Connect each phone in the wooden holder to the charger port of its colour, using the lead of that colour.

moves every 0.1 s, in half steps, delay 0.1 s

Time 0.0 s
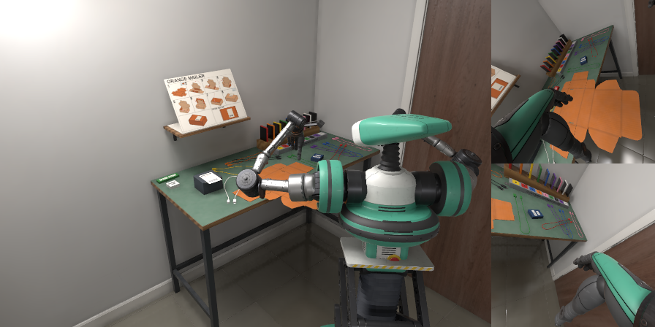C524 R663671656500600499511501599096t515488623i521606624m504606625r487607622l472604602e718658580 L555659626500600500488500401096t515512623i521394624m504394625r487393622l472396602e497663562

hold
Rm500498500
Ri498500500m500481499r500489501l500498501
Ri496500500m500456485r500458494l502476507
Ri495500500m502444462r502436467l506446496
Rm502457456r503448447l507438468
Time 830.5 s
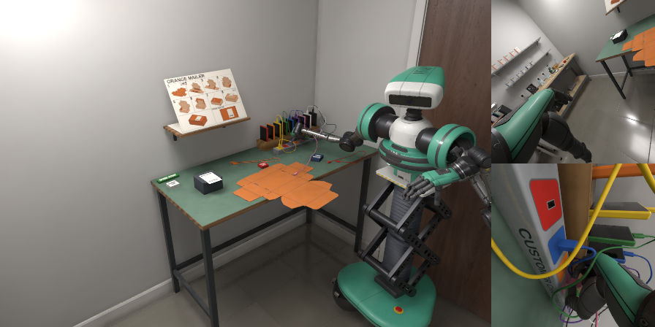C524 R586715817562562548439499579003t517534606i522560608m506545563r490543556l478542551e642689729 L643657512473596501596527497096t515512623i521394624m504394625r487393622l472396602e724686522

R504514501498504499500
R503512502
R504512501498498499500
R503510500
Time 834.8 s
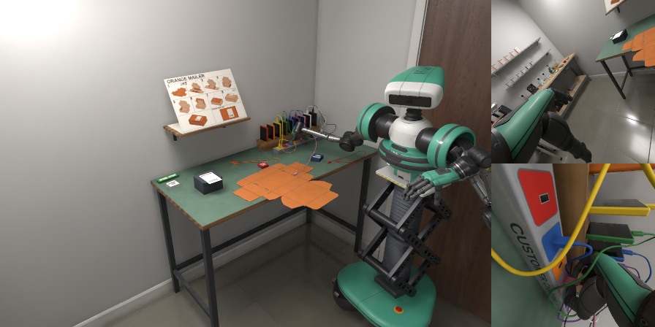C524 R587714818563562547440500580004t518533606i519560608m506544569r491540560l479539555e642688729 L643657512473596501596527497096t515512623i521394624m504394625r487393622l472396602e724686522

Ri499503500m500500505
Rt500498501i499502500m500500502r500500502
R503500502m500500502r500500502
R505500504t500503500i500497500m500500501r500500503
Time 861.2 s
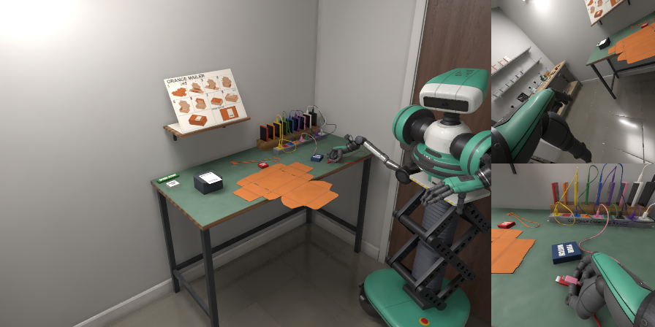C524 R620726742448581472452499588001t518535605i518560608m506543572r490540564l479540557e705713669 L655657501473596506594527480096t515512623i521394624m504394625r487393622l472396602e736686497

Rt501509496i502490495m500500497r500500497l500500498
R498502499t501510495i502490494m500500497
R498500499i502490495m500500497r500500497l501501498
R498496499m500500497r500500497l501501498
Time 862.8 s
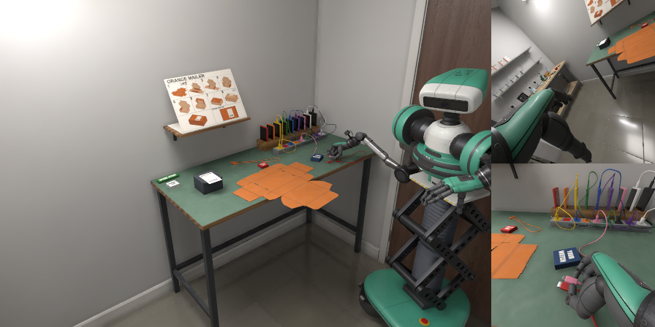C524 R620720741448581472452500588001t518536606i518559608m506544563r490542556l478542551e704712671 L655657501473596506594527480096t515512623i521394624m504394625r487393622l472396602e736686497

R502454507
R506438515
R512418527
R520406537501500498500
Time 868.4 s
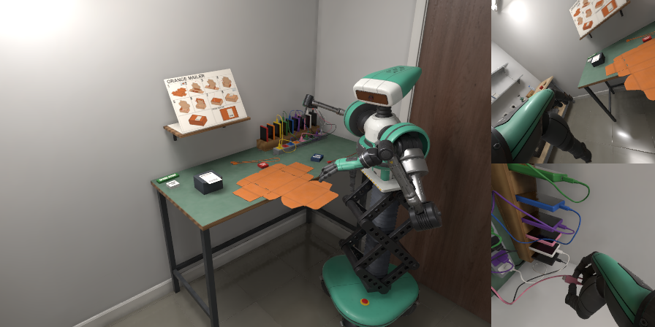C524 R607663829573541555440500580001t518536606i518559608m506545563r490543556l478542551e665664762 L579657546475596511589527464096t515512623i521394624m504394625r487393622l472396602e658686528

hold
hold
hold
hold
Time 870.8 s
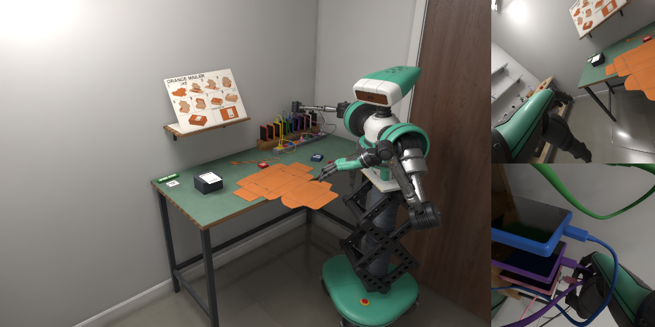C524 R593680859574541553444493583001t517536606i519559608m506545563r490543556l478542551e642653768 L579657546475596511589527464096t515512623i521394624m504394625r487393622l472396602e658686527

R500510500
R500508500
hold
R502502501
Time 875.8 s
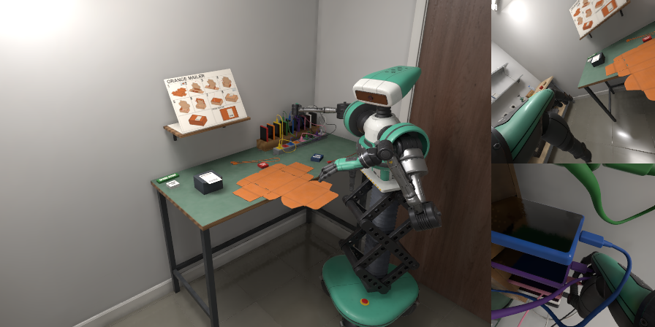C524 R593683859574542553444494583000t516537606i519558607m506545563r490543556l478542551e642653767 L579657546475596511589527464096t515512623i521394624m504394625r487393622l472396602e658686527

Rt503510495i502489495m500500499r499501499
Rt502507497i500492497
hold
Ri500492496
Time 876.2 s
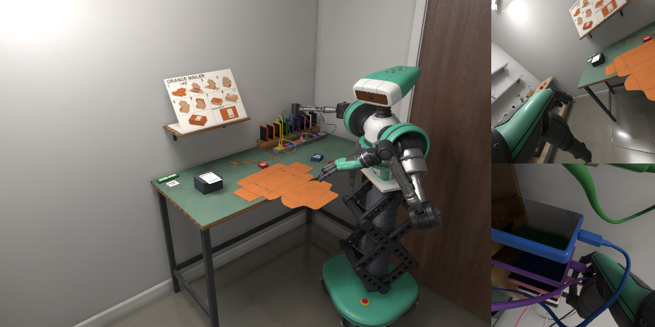C524 R593683859574541553444495583001t517536606i519559608m506545562r489544555l478542550e642653767 L579657546475596511589527464096t515512623i521394624m504394625r487393622l472396602e658686527

Rt502508495
Rt502508496
Rt502507496m500500501r500500501
Rt501503498i500497497m500499503r500498502l501500501
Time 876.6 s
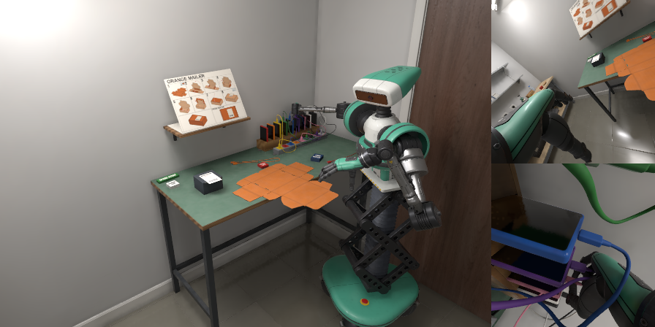C524 R593683859574541553444495583001t517536606i519559609m506545562r489544555l478542550e642653768 L579657546475596511589527464096t515512623i521394624m504394625r487393622l472396602e658686527

R500500500t501494501i499505499m500499506r501496504l501498505
Rt500490500i498511500m500499509r500499506l501498508
Rt500488501i498512500m500501507r500499505l500498505
Rt499488501m500500506
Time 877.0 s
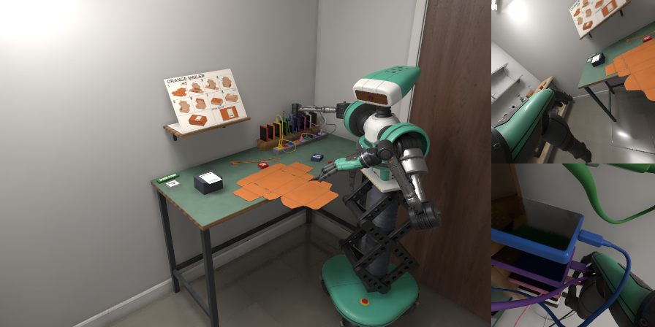C524 R593683859574541553444495583010t517529606i518566608m506544570r490541561l478540556e642653768 L579657546475596511589527464096t515512623i521394624m504394625r487393622l472396602e658686527

Rt499492500i499503500r500500502l500500502
Rm500499502r500500502
Rt500498499i500499500r500500502l501500502
Rr500500502
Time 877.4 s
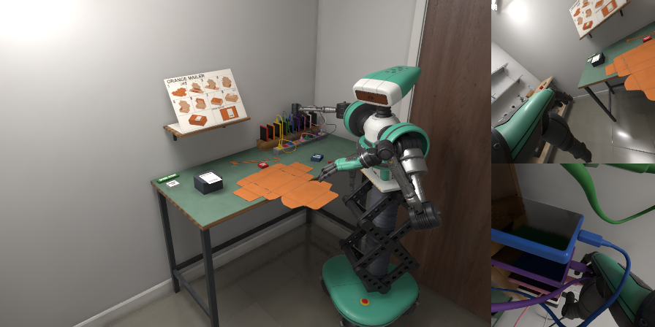C524 R593683859574541553444495583023t516519606i517571608m506544574r490541564l478539559e642653768 L579657546475596511589527464096t515512623i521394624m504394625r487393622l472396602e658686527

Rt500501500r500500502
Rt500502500
R500496500
R494488495t501502500
R488476489t501502500
R488456483
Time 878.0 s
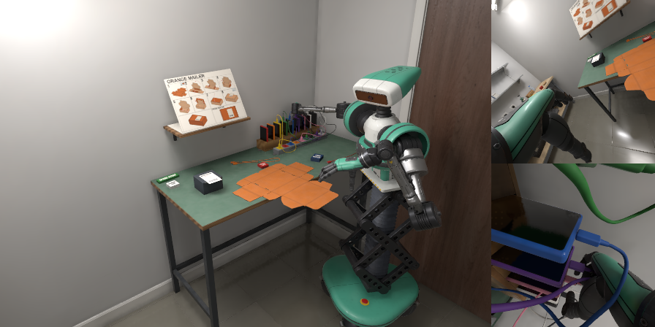C524 R593682859574541553444495583020t517522606i517571608m506544574r490541566l479539559e641653768 L579657546475596511589527464096t515512623i521394624m504394625r487393622l472396602e658686527

R494440475498500499500t500498500i500503500e509492502
R509432462t499495500i499506499e526506499
R528432449
R547444435498498499500i500503500
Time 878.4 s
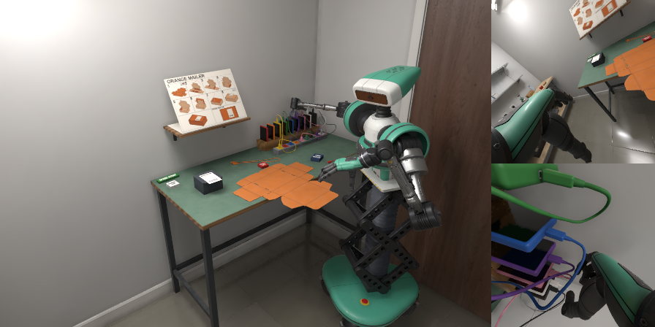C524 R592669852574541553444496582024t517519606i516574607m506544574r490541566l479539559e647655767 L579657546475596511589527464096t515512623i521394624m504394625r487393622l472396602e658686528

R559458424498498496500i500501500
R564468418496498495500
R563474420496496495500e566528479
R549482434496498495500e552520481
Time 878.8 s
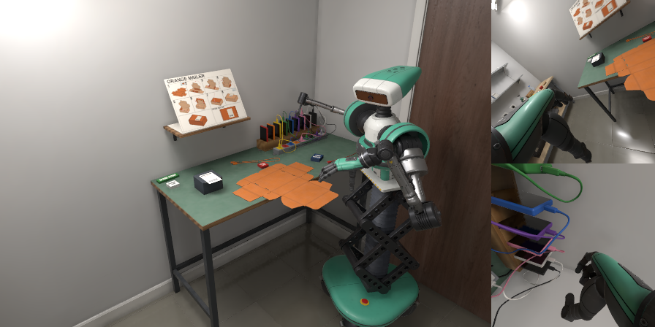C524 R604660836573541554441498581027t516518606i516576607m506544574r490541566l479539559e661664763 L579657546475596511589527464096t515512623i521394624m504394625r487393622l472396602e658686528

R534490455496500495500e530514487
R517496478e512506494
hold
hold
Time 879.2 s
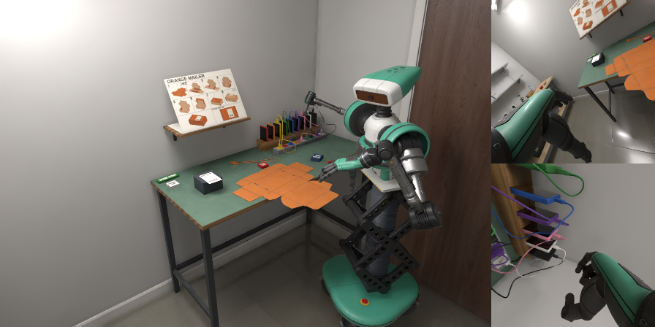C524 R611658828573540555440501580027t516518606i516576607m506544574r490541566l479539559e665665761 L579657546475596511589527464096t515512623i521394624m504394625r487393622l472396602e659686528

R499500502500500500500
hold
hold
B502508502
B504520505
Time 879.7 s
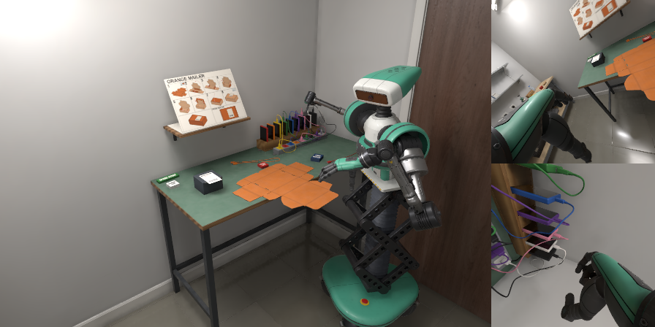C524 R610658828573540555440501580027t516518606i516576607m506544574r490541566l479539559e665665760 L579657546475596511589527464096t515512623i521394624m504394625r487393622l472396602e659686527

B507535509
B510547512
B512556514
B512559514
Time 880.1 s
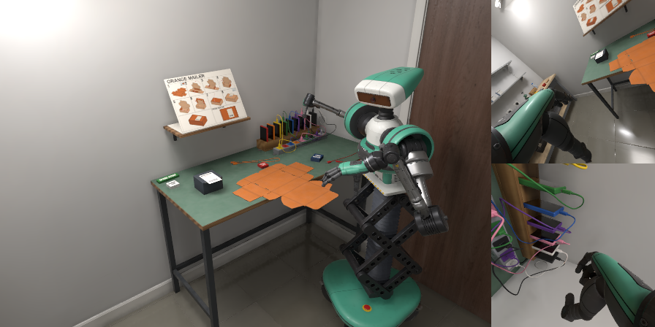C524 R604659811572541556438501578027t516518606i516576607m506544574r490541566l479539559e659665742 L581657528474596509590527467096t515512623i521394624m504394625r487393622l472396602e661686508

B512558514
B511554514
B510546512
B507535509
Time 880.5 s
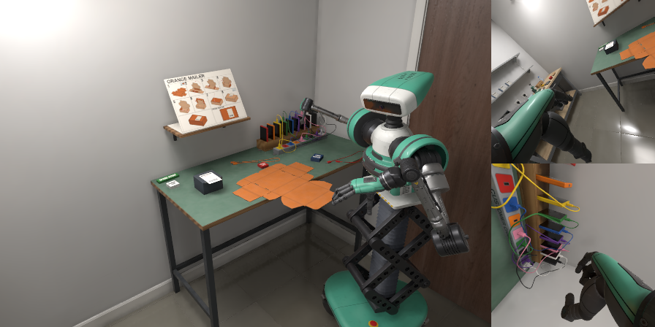C524 R595658783569540560435501576027t516518606i516576607m506544574r490541566l479539559e654665718 L584657499474596509592527471096t515512623i521394624m504394625r487393622l472396602e664686485

B504520505
B503507503
B508500503
B517499506
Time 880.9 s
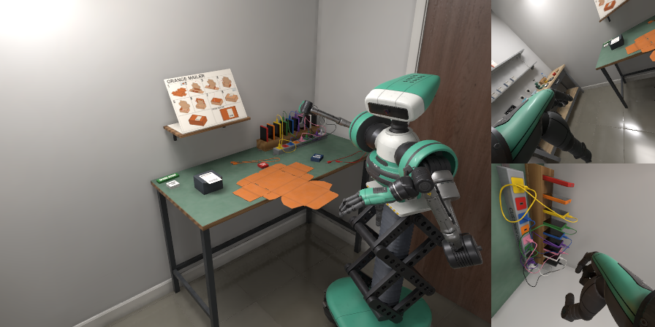C524 R592657774568540561433500575027t516518606i516576607m506544574r490541566l479539559e651665713 L585657490474596509592528472096t515512623i521394624m504394625r487393622l472396602e665686479

R493502500 B526500509
B534501513
B539502515
B542502515
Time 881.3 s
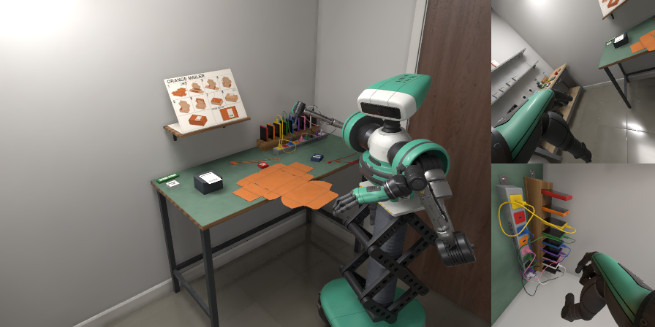C524 R575658770567540563431501573027t516518606i516576607m506544574r490541566l479539559e634665710 L576657486474596508593528475096t515512623i521394624m504394625r487393622l472396602e656686477

B540501514
B536501513
B530500511
B522500508
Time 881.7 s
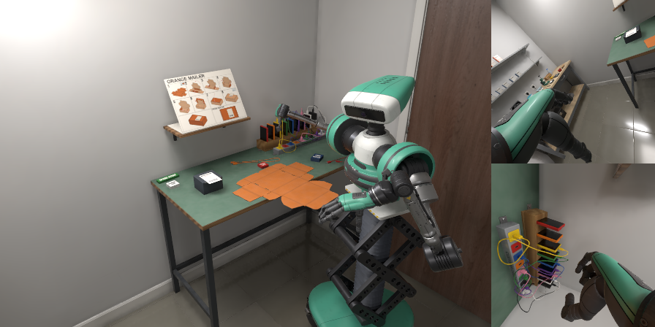C524 R551659763564540565428501570027t516518606i516576607m506544574r490541566l479539559e615665705 L564657479474596506594527478096t515512623i521394624m504394625r487393622l472396602e645686473

B512500505
hold
hold
hold
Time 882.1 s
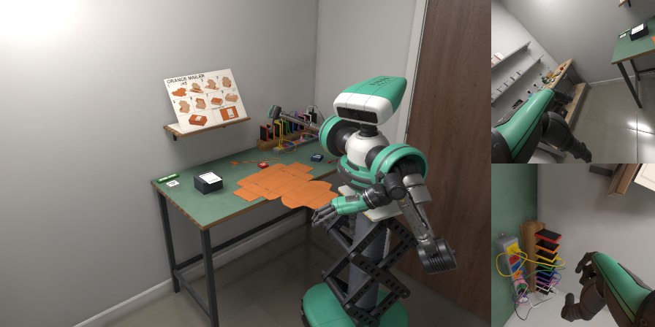C524 R545658761563540566428501569027t516518606i516576607m506544574r490541566l479539559e611665704 L561657477474596506594527480096t515512623i521394624m504394625r487393622l472396602e643686472

hold
hold
R483510490493502512500
R472522481486506529500
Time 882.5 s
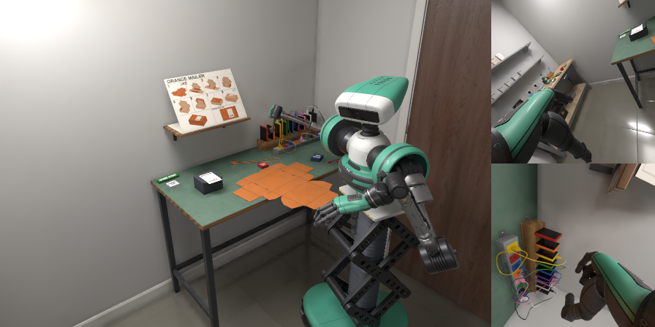C524 R545658761563541566428500569027t516518606i516576607m506544574r490541566l479539559e610666704 L562657477473596506594527480096t515512623i521394624m504394625r487393622l472396602e643686472

R459532474480508543500
R451538468477510550500
R445542464476510552500
R443544462473512552500e476524489
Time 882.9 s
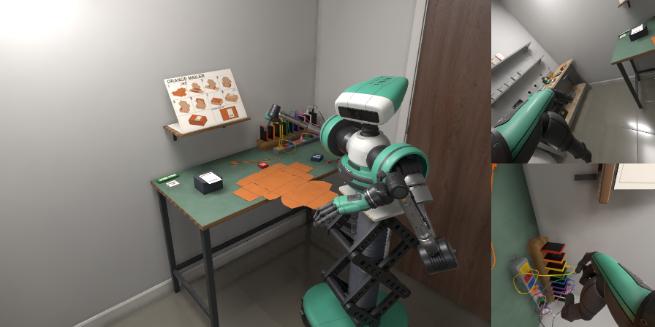C524 R536667754549568554434489574027t516518606i516576607m506544574r490541566l479539559e604671702 L562657477473596506594527480096t515512623i521394624m504394625r487393622l472396602e643686472

R439544462472512551500e476524489
R437546460469512552500e475528486
R437548458469512552500
R434548455470512550500
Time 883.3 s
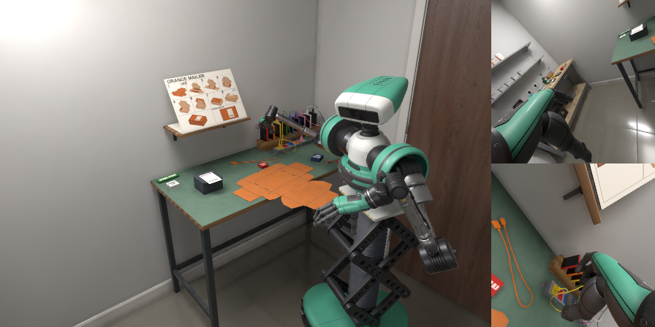C524 R522678745523591534447483583027t516518606i516576607m506544574r490541566l479539559e598677699 L562657477473596506594527480096t515512623i521394624m504394625r487393622l472396602e643686472

R432548451468512549500
R430550450464512548500
R428550446462512547500
R428554446464512545500e482544461
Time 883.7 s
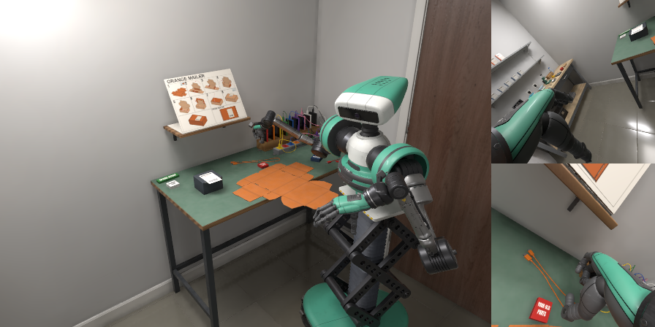C524 R506688734491599509460488591027t516518606i516576607m506544574r490541566l479539559e593686693 L562657477473596506594527480096t515512623i521394624m504394625r487393622l472396602e643686472

R434562451467510540500
R447572460474508535500
R464584481483504522500
R479588504492502511500
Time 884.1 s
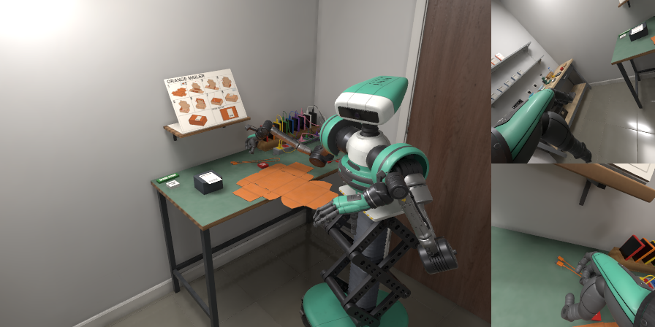C524 R492702723464593489468499595027t516518606i516576607m506544574r490541566l479539559e592695684 L562657477473596506594527480096t515512623i521394624m504394625r487393622l472396602e643686472

R484574535
R482554557e490492507
R480538573e478478519
R480530580e470474520
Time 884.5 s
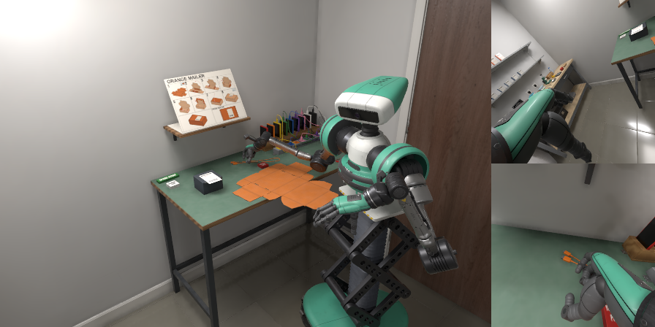C524 R488717731462591487469500595027t516518606i516576607m506544574r490541566l479539559e590695684 L562657477473596506594527480096t515512623i521394624m504394625r487393622l472396602e643686472

R480526580e464470521
R481522576
R487516558
R491510538
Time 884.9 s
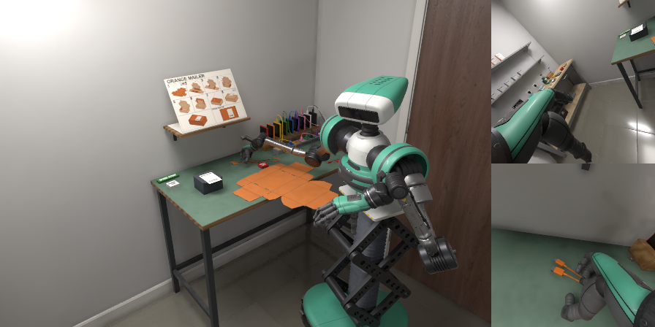C524 R483723747462591487469501595027t516518606i516576607m506544574r490541566l479539559e582689687 L562657477473596506594527480096t515512623i521394624m504394625r487393622l472396602e643686473

R496502519
R500498507
hold
hold
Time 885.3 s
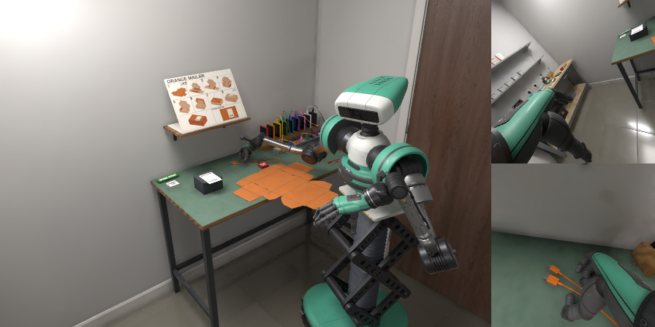C524 R482723750462592488469500595027t516518606i516576607m506544574r490541566l479539559e581687688 L562657477473596506594527480096t515512623i521394624m504394625r487393622l472396602e643686472

R479494492500504500500t500502500i500497500
R460492483500506500500t500505500i500495500
R454496481499506502500
R462508484i501495500
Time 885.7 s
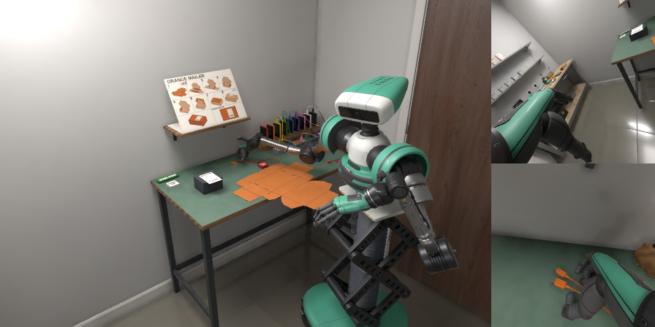C524 R476723748461591488472500596021t516521606i517572607m506544574r490541566l479539559e576686687 L562657477473596506594527480096t515512623i521394624m504394625r487393622l472396602e643686472

R477518490500502500500
R492524497
R500522500t500498500
R502516501t501504499i501494498m500500498r500500499l500500499
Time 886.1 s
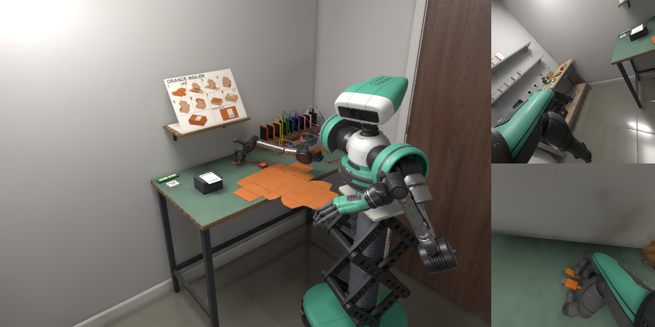C524 R473726747461591489473500596018t516523606i518568606m506544574r490541566l479539559e573686685 L562657477473596506594527480096t515512623i521394624m504394625r487393622l472396602e643686472

Rt501510497i501490497m500500497r500500497l500500497
Rt501515495i502486495m500500497l501500497
Rt501511497i501491498m500500497r500500497
Rt500495502i498510505m500500502r500500502l500500502
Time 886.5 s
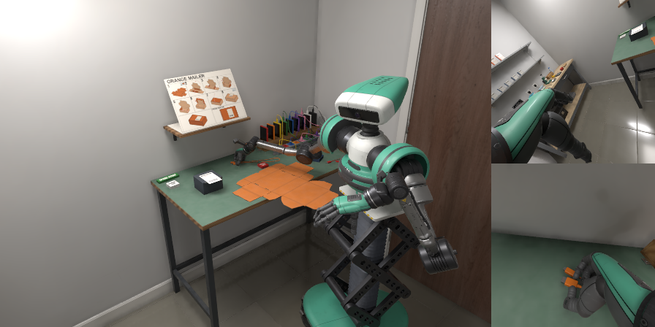C524 R473727747461591489473500596006t517531604i519559603m506544570r490541563l479539557e573686685 L562657477473596506594527480096t515512623i521394624m504394625r487393622l472396602e643686473

Rt500493503i498512506m500500502r500500502l500500502
R500508497t500496502i499504504m500500504r500500503l500500503
Rt500503499i500498501m499500500r500500499l501500500
Rt501508497i501493499m500500497r500500497l501500497
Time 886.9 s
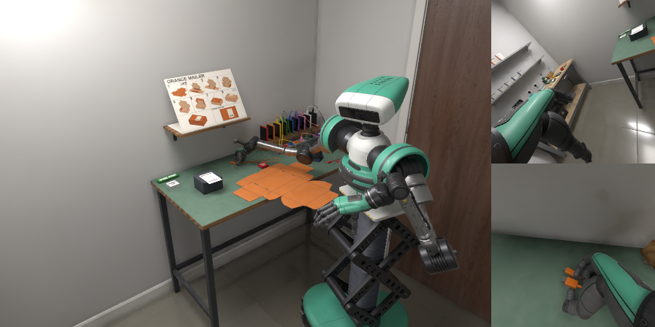C524 R473727747460591490473499596011t517527606i518564606m506544573r490540565l479539559e573686685 L562657477473596506594528480096t515512623i521394624m504394625r487393622l472396602e643686472

R500512500498500499500l501500497
Rt500500501i499502503m500500502r500500502l500500502
Ri499503503l500500503
R500510497t500501500i500500501m500500502r500500502l500500502
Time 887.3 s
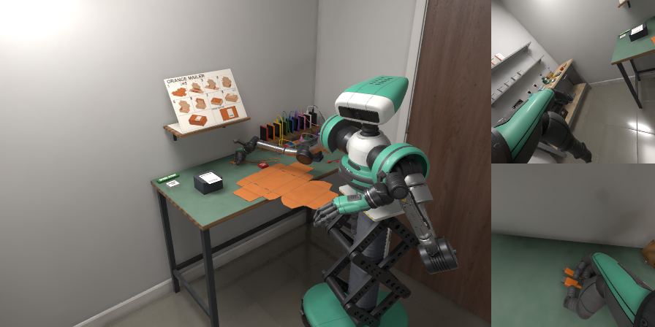C524 R473727747460591490473499596006t518531606i518560605m506543573r490540565l479539559e573686685 L562657477473596506594527480096t515512623i521394624m504394625r487393622l472396602e643686473

Rt500505498i500497500m500500497r500500497l500500497
Rt500506498i500495500r500500497l501500497
Rt500505498m500500497r500500497
Rt501506498m500500497r500500497l501501498
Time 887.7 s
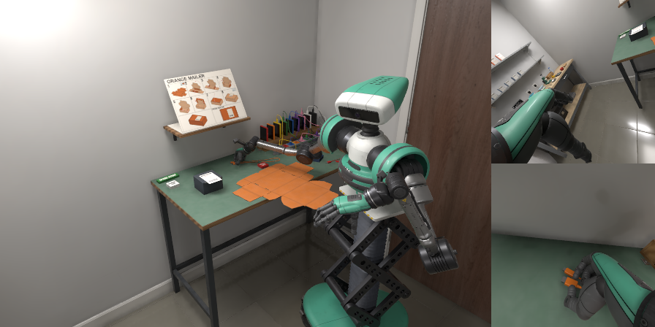C524 R473727747460591490473499596004t518532606i518560606m506543570r490540562l479539556e573686685 L562657477473596506594528480096t515512623i521394624m504394625r487393622l472396602e643686473

Ri501494499m500500497l500500498
Rm500500497r500500497l500500498
Rt500506497m500500497r500501497l500500498
hold
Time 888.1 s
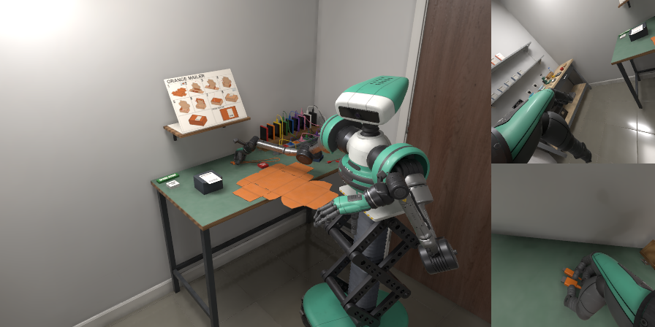C524 R473727747460591490473499596004t518532606i519559606m506543566r490540559l479540554e573686685 L562657477473596506594528480096t515512623i521394624m504394625r487393622l472396602e643686473

R500512497m500500497r500501498l500501498
R500508497
R500504497m500501498r500501498
R500498493
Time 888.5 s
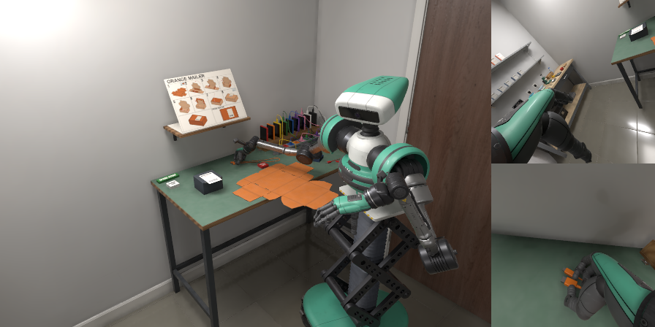C524 R473726747460591490473499596004t518533606i519560607m506544563r490541557l479541552e573686685 L562657477473596506594527480096t515512623i521394624m504394625r487393622l472396602e643686472

R501494488m500501499r499501499l500501499
R506492479
R510492470
R513496462
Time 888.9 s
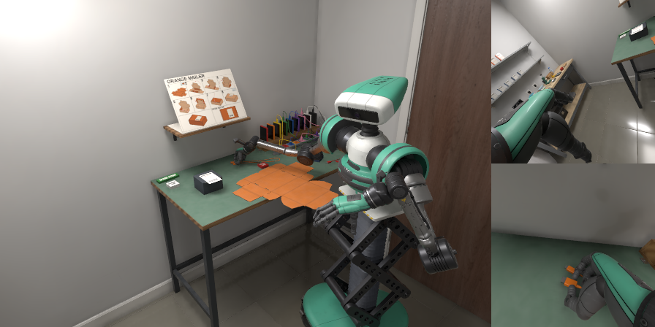C524 R474725743461591489473500596004t518533606i518560608m506545562r490542556l478541551e576688684 L562657477473596506594527480096t515512623i521394624m504394625r487393622l472396602e643686472

R512500457
R508508459
R508520463
R504520475
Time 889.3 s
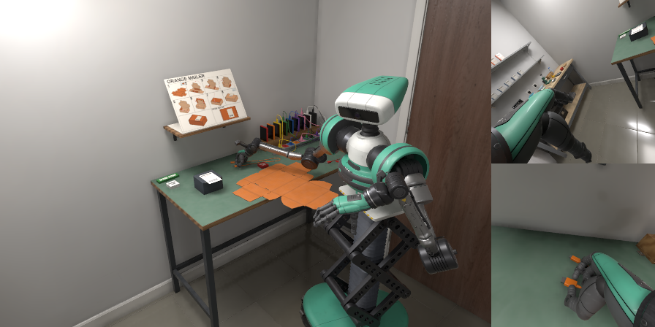C524 R476727734460591489473500596004t518533606i518560608m506545562r490542556l478541551e580693682 L562657477473596506594527480096t515512623i521394624m504394625r487393622l472396602e643686472

R501518488
R500514497
Rt500504499i501493496r500501500
hold
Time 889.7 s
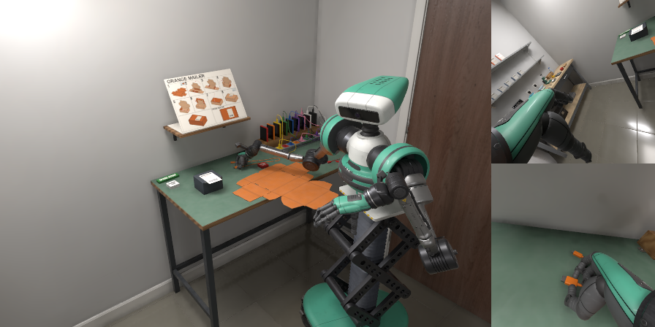C524 R476728733460591489473499596004t518533606i518560608m506545562r490542556l478541551e581694681 L562657477473596506594527480096t515512623i521394624m504394625r487393622l472396602e643686472

hold
R499500502500500500500
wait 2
R500502500
hold
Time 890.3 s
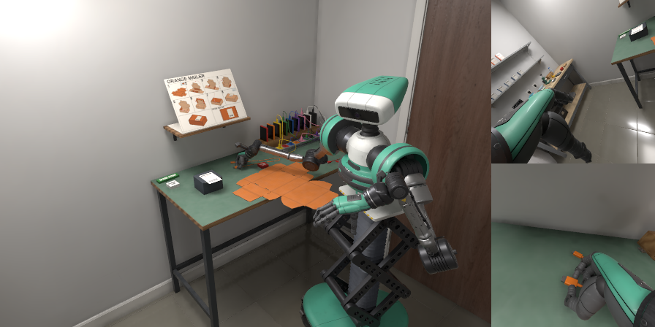C524 R476728733460591489473499596004t518533606i518560607m506545562r490543556l478541551e581694681 L562657477473596506594527480096t515512623i521394624m504394625r487393622l472396602e643686472

Rt500502499i501496498
Rt499500500i500499500
Rt500499500i500501500
Rt500498500i500502500
Rt500497501i500503500
Rt500496501i500503500
Rt499492502i498507500m500499504r500499502l500499501
Rt499491502i499506500m500499506r500498506l501498505
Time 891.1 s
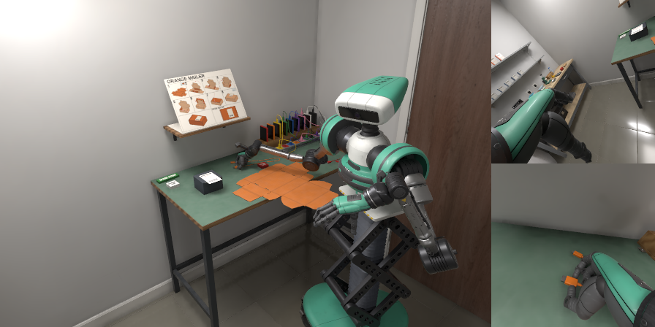C524 R476728733460591489473500596008t518531606i518564607m506545562r490543556l478541551e581694681 L562657477473596506594527480096t515512623i521394624m504394625r487393622l472396602e643686472

Rt498492501m500501507r500499505l500499504
Rt499494500m500500506r500499503l500499503
Rt499495500m500500506r500500502l500500502
Rt499497501r500500502
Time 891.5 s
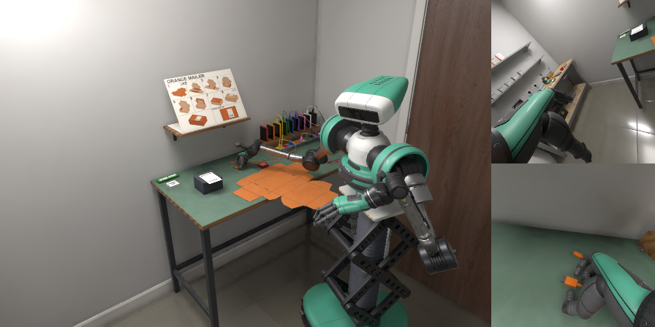C524 R476728733460591489473500596018t517523606i517569607m506544571r490541561l478540555e581694681 L562657477473596506594527480096t515512623i521394624m504394625r487393622l472396602e643686472

Rt499498501r500499505l501499504
R501506498t499499500i500499500r500499503
R503502500t499503500i500496499m500500499r500500501l501500501
R503494500t500505499i501494498m500500497r500500497l501500497
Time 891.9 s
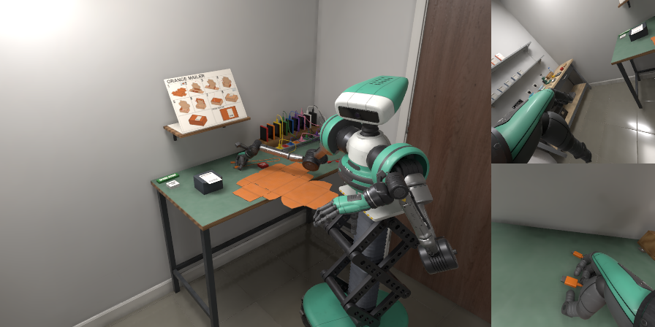C524 R476728733460591489473500596018t518523606i517569607m506544574r490540566l479539559e581694681 L562657477473596506594527480096t515512623i521394624m504394625r487393622l472396602e643686472

R510484503t500506499i501493498
R522480507500500500500t500500501i500503501m500500502r500500502l500500501
R536484512i499505502m500500502r500500502l500500502
R542490514498500499500m500500502
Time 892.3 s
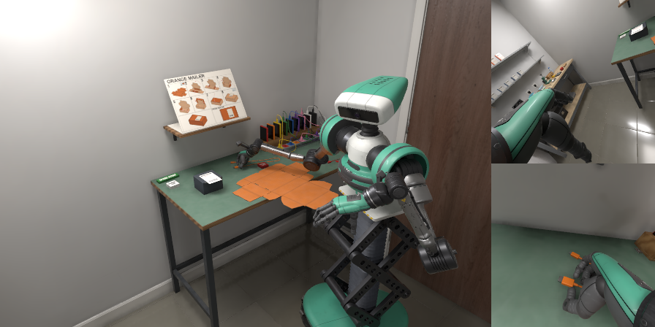C524 R480725734460591489473500596012t517527606i518565606m506544573r490540564l479539558e584695682 L562657477473596506594527480096t515512623i521394624m504394625r487393622l472396602e643686472

R540496513m500500501r500500501l500500501
R530500510
R516502505
hold
